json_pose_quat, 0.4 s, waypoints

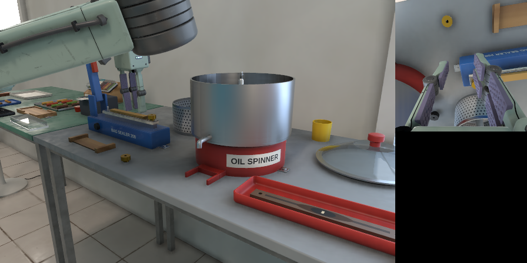R 629 24 895, 6 -1 -100, 17 99 0, 40. Base. Camera 146 -601 1048, 73 63 -29, 65 -76 -2
{"arm": {"position": [0.629, 0.024, 0.895], "rotation": [0.033, 0.084, 0.996, 0.000], "gripper": 0.040}, "base": [0.000, 0.000, 0.000]}

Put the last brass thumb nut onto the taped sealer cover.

{"arm": {"position": [0.592, 0.011, 0.893], "rotation": [0.043, -0.335, 0.941, 0.015]}}
